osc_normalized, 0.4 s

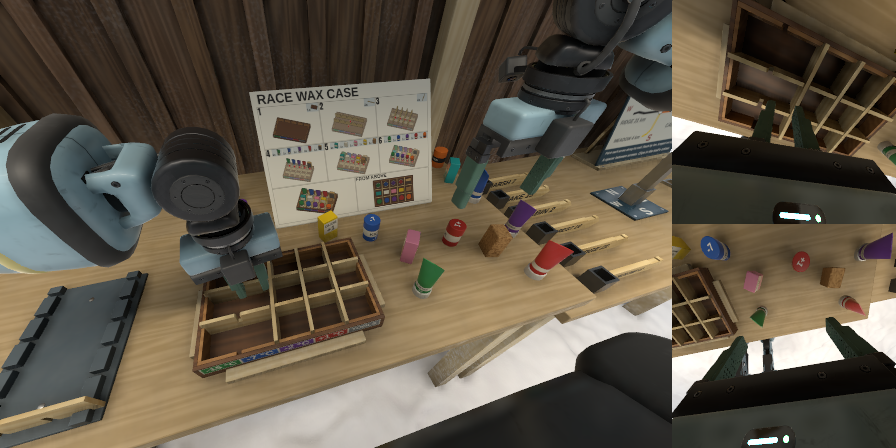R 420 -320 216, 0 0 -100, 0 -100 0, 110. L 445 51 87, 1 0 -100, 15 -99 0, 25. Base. Head -16 45. Camera 213 -22 427, 68 -19 -71, -27 -96 0

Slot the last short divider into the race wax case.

[0.000, 0.000, 0.000, 0.000, 0.000, 0.000, -1.00, -0.156, 0.582, 0.052, 0.002, 0.007, 0.698, 0.54, 0.000, 0.000, 0.000, 0.000, 0.000]
